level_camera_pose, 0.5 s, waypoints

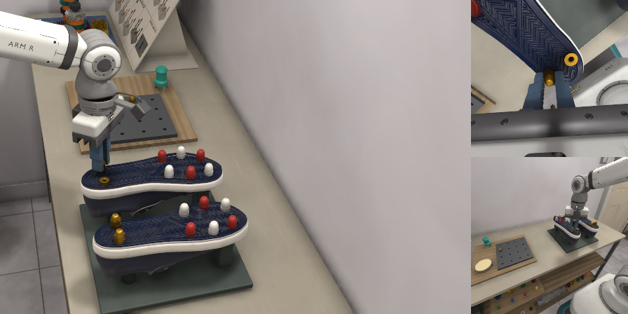R -185 726 921, 0 100 -1, -30 0 -95, 15. Base. Camera 1663, 6 60 80, 100 -10 0
R454681480500600499470500405015 B500500500

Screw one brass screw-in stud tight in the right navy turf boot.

R454681480501600500414501449000
